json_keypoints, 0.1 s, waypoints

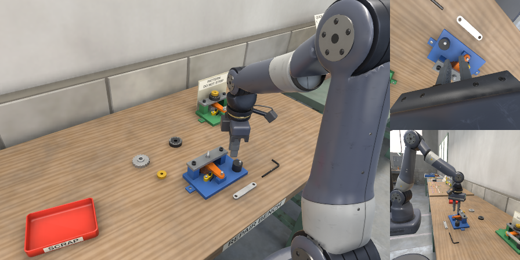R 428 -120 115, -1 -2 -100, -82 57 0, 19. Base. Camera 13 365 641, 63 -51 -59, -60 -80 5
{"arm": {"points": [429.2, -117.9, 235.4, 444.1, -130.9, 115.4, 411.7, -108.6, 115.4]}, "base": [0.0, 0.0, 0.000]}

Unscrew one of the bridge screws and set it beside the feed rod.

{"arm": {"points": [473.7, -40.8, 231.2, 485.6, -57.0, 111.3, 461.0, -26.3, 111.2]}, "base": [0.2, 0.6, 0.000]}
